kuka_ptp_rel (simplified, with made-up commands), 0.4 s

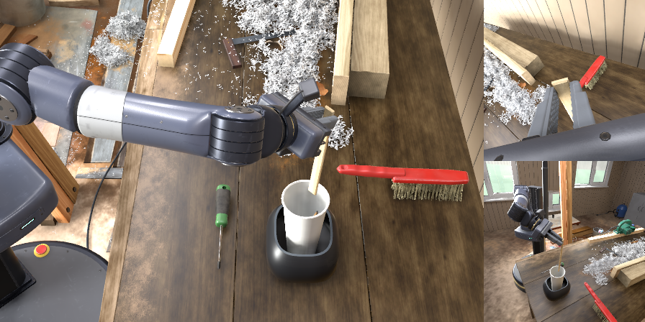R joints -29 55 31 56 70 111, 596 490 405, -3 86 -50, 100 1 -4, 17. Torso joints 513. Camera 1046 -87 1165, -48 42 -77, 69 73 -3

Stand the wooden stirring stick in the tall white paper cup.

PTP_REL {A1 -0.18, A2 2.15, A3 6.04, A4 2.85, A5 -4.58, A6 -7.37}
GRIP(0.1)
